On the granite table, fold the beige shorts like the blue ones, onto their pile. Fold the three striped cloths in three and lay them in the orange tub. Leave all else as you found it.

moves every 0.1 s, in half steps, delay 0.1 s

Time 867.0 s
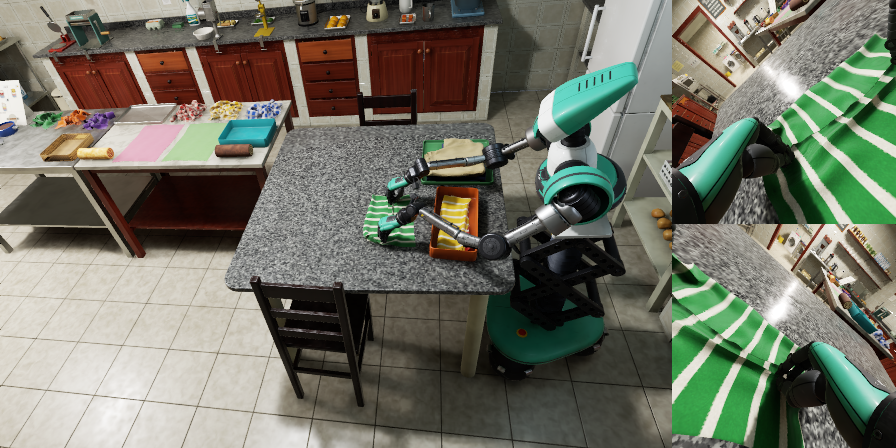C543 R526828634488599502402488519000t518550620i523560626m504552624r488550622l473553609e638790647 L514830578490599503595510471000t514450624i522447626m505452625r487452622l473450609e602786510

L499488502t501506501i500503499m500498500r500498500l500497500
L500490500t501511501i499495500m500493500r500493500l500494500
L500490500499500497500t500508501i499500499m500496501r500498500l500497500
L500490500t500513502i500495499m500491501r500492500l501494499
L504492499499500496500t500504500i500500499m500497500r500498500l500498500
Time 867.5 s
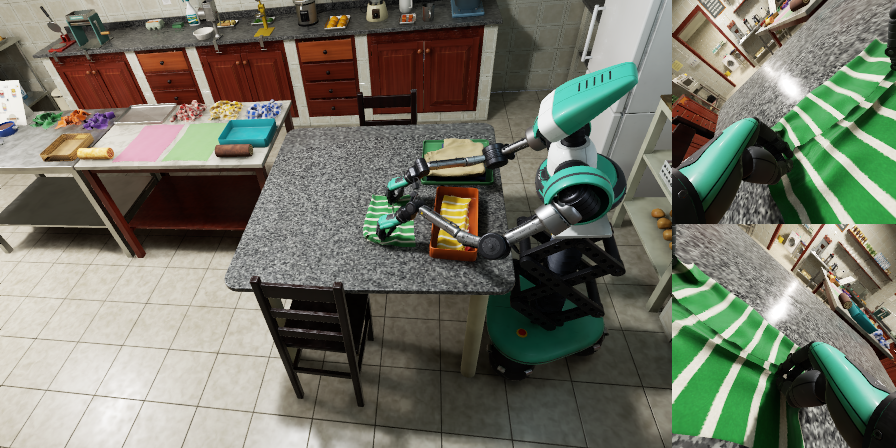C543 R526828634488599502402488519000t518550620i524560626m504552624r488550622l473553609e638790647 L514827578491600503595509471000t515459624i521445626m504446625r487445622l473443609e602785510

L507494498498500495500t500507500i500494500m500493500r500494500l500493500
L507494498498500495500t500502500i499498500m500497500r500499500l499497500
L506496500498500495500t500508500i499493500m500492500r500493500l500493500
L507500498498500493500t500503500i500498500m500498500r500498500l500498500
L509502499498500493500t500507500i500493500m500493500r500493500l500493500
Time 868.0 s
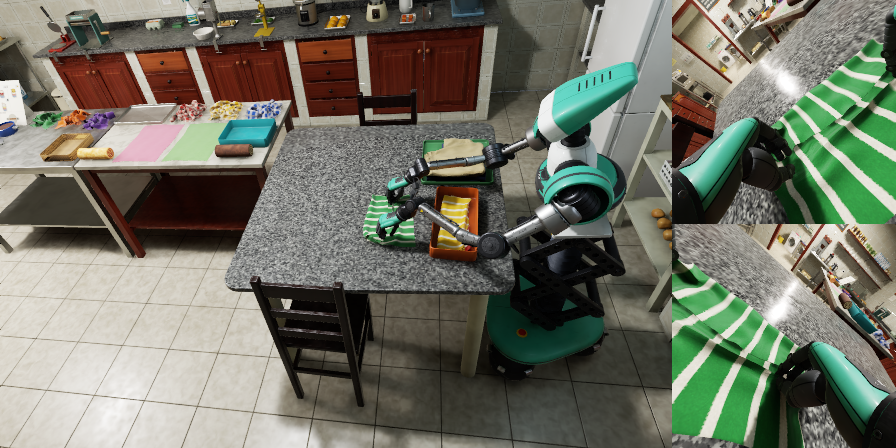C543 R526828634488599502402488519000t518550620i524560626m504552624r488550622l473553609e638790647 L516826578495600501596505471015t515468624i521438625m504438625r487438622l473436609e601784510

L509504499t500502500i500498500m500498500r500498500l500498500
L506504500499500496500t500507500i500493500m500493500r500493500l500493500
L503504499t500510500i500490500m500490500r500490500l500490500
hold
hold
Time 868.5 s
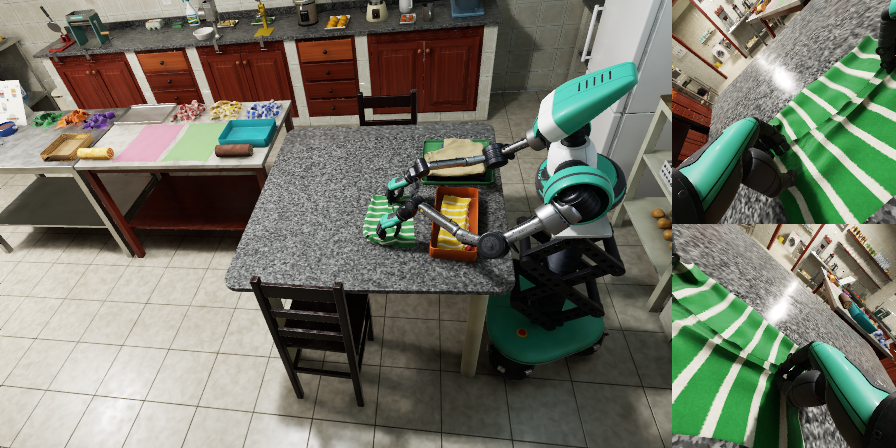C543 R526828634488599502402488519000t518550620i524560626m504552624r488550622l473553609e638790647 L518827578499600500596501471034t515477624i521428625m504428625r487428622l473425609e601784510

hold
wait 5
L500502500
hold
hold
hold
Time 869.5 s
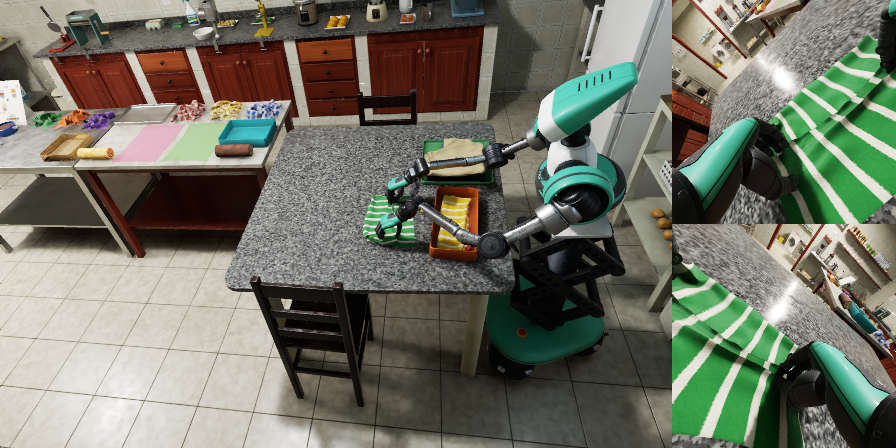C543 R526828634488599502402488519000t518550620i524560626m504552624r488550622l473553609e638790647 L518827578499600500596501471041t515481624i521425625m504425625r487424622l473422609e601784510

L502500501500496500500
L504500501500492500500
L504502501500490500500
L504504499500488500500
L506508500498486499500
L504510499498488499500
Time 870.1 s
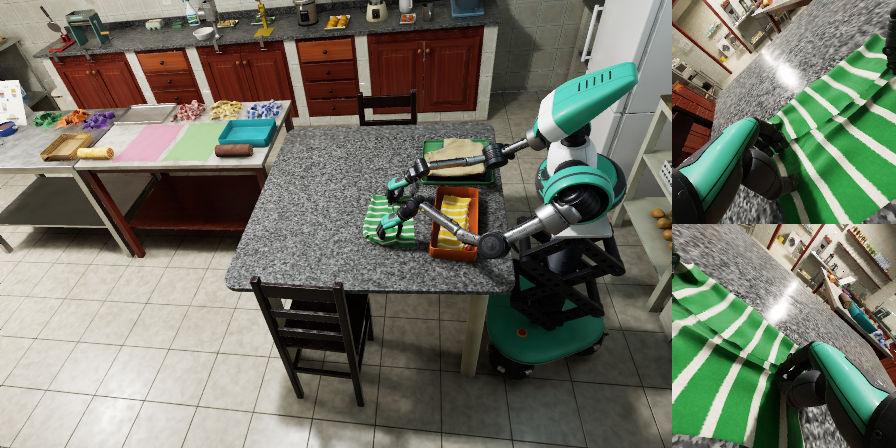C543 R526828634488599502402488519000t518550620i524560626m504552624r488550622l473553609e638790647 L518827578499600500598501478041t515481624i521425625m504425625r487424622l473422609e602785511

L502508501
L501508498501498498500
hold
L500502500
hold
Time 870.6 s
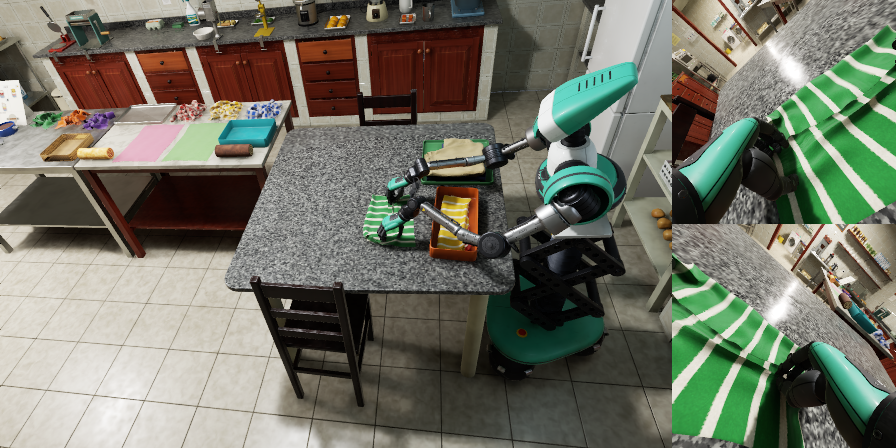C543 R526828634488599502402488519000t518550620i524560626m504552624r488550622l473553609e638790647 L519829577500600500599500483041t515481624i521425625m504425625r487424622l473422609e602786512

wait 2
L500504500499500502500
L500506500
L500508500
L497508501
L499510502
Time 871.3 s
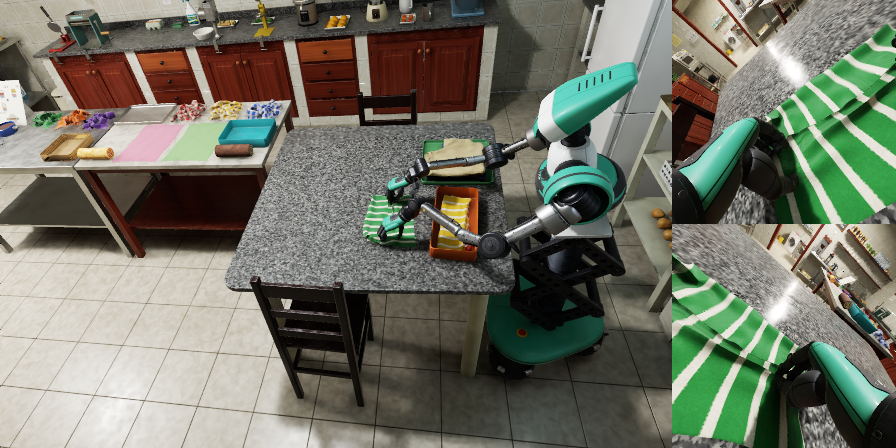C543 R526828634488599502402488519000t518550620i524560626m504552624r488550622l473553609e638790647 L519830578499600500599501483041t515481624i521425625m504425625r487424622l473422609e603786512

L500510500t501500500
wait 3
Lt502500501
hold
hold
L500512500502500501500
L500510500t503501500
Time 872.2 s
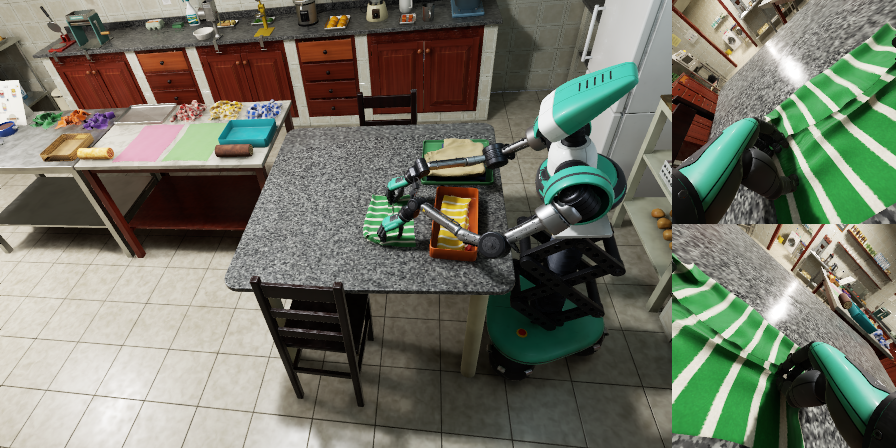C543 R526828634488599502402488519000t518550620i524560626m504552624r488550622l473553609e638790647 L519830578499600500599501483042t514481624i521425625m504425625r487424622l473422609e603786512

Lt502499500r500502500l500502500
Lt502490499i500505500m500502500r500505500l500506500
Lt502480496i500510498m500505499
L500510500501500503500t504467490i499517496m500508498r500504500
L500508500501500504500t504466486i499519494m500511497r500504500l500503500
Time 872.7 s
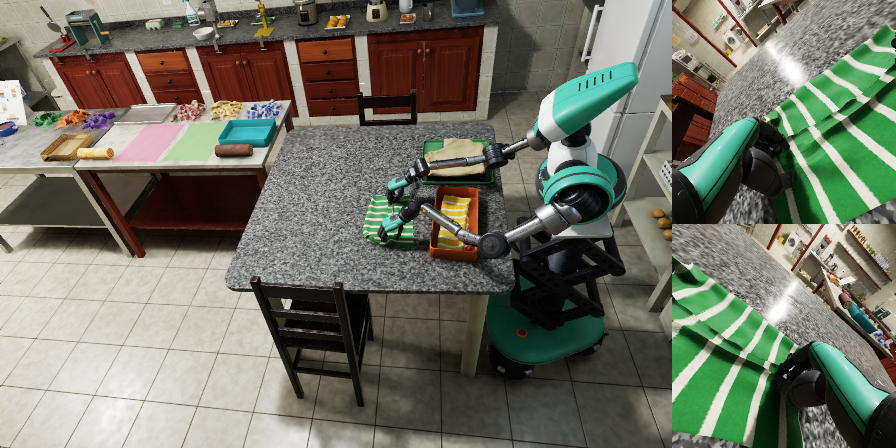C543 R526828634488599502402488519000t518550620i524560626m504552624r488550622l473553609e638790647 L519830578499600501599501483025t515469623i521431624m504428624r487429622l473428609e603786512

L501506498t502479491i500514496m500509498r500505500l500505500
L501506498501500503500t500493499i500508499m500506500r500506500l500506500
L501508498501500503500t500500502i500506500m500502501r500505500l500505500
Lt499503503i500505500m500502501r500505500l500505500
L501512498499500502500t499504503m500502501r500505500l500505500
